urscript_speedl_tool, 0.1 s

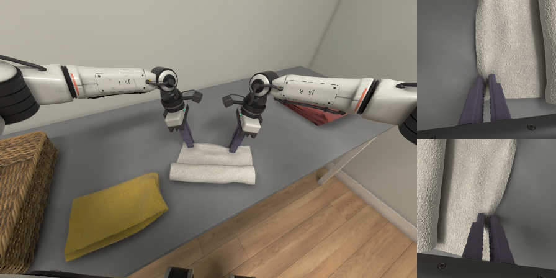R 93 437 379, -21 98 -2, 3 3 100, 10. L -72 438 404, 21 98 -4, -3 -4 -100, 10. Base. Head 6 46. Camera 1236, 0 72 70, 100 0 0

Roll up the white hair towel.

speedl(in_tool([0.000, -0.004, 0.002, 0.00, 0.00, 0.00]), a=5) # right
rq_move(242) # right
speedl(in_tool([0.000, 0.008, 0.003, 0.00, 0.00, 0.00]), a=5) # left
rq_move(241) # left
set_base([0.000, 0.000, 0.00])
set_head([0.00, 0.00])
